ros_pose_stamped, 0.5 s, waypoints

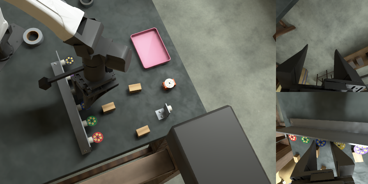R 371 -329 844, 16 -28 -95, -86 43 -27, 39. L 399 291 913, -5 -2 -100, -7 100 -1, 75. Camera 599 -540 1717, -11 34 -94, 88 47 6
right_pose: {position: {x: 0.3710, y: -0.3292, z: 0.8442}, orientation: {x: 0.509, y: -0.845, z: 0.164, w: 0.004}}
right_gripper: {position: 0.0392}
left_pose: {position: {x: 0.3990, y: 0.2910, z: 0.9135}, orientation: {x: 0.034, y: -0.999, z: 0.008, w: 0.026}}
left_gripper: {position: 0.0750}

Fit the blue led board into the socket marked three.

right_pose: {position: {x: 0.3861, y: -0.2995, z: 0.9087}, orientation: {x: 0.510, y: -0.844, z: 0.168, w: -0.014}}
left_pose: {position: {x: 0.3990, y: 0.2910, z: 0.9135}, orientation: {x: 0.033, y: -0.999, z: 0.008, w: 0.026}}
